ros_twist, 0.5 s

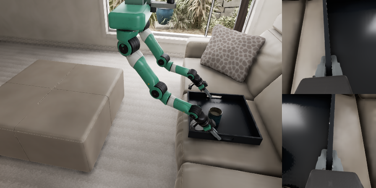R 576 -343 478, 71 0 -71, 0 -100 0, 10. L 574 74 477, 70 0 -71, 0 -100 0, 10. Base. Camera 235 -1176 1353, -13 79 -60, 98 17 2

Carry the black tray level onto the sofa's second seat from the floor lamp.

right_twist: {linear: {x: 0.002, y: 0.000, z: 0.005}, angular: {x: 0.00, y: 0.00, z: 0.00}}
right_gripper: {position: 0.042}
left_twist: {linear: {x: 0.000, y: 0.000, z: 0.007}, angular: {x: 0.00, y: -0.01, z: 0.00}}
left_gripper: {position: 0.041}
cmd_vel: {linear: {x: 0.000, y: 0.000}, angular: {z: 0.000}}
